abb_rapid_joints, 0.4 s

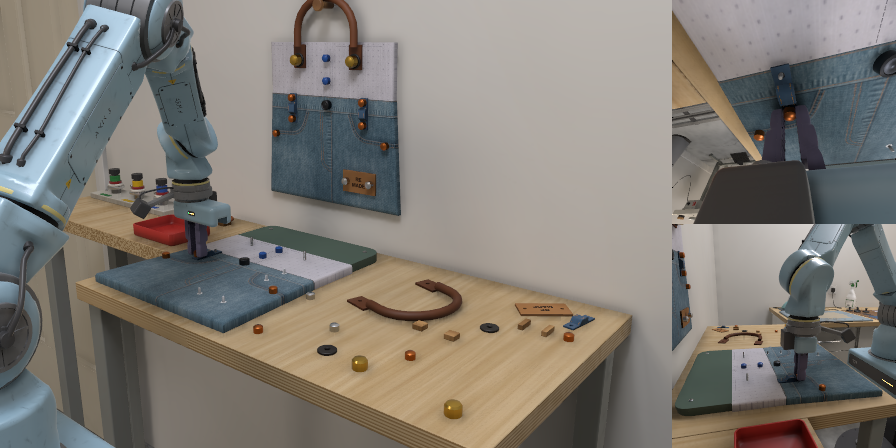R joints -12 39 23 97 -34 56 29, 537 247 35, 0 0 -100, -1 -100 0, 12. Torso joints 461. Camera -172 -667 393, 74 62 -27, 64 -77 -1
MoveAbsJ [-11.7,39.1,23.3,96.6,-34.4,56.2,28.9], vmax, fine, tool0;
g_MoveTo 12.2;
Set_torso [461.4];

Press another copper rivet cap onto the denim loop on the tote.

MoveAbsJ [-12.1,40.5,22.8,96.8,-34.4,54.3,29.9], vmax, fine, tool0;
g_MoveTo 0.0;
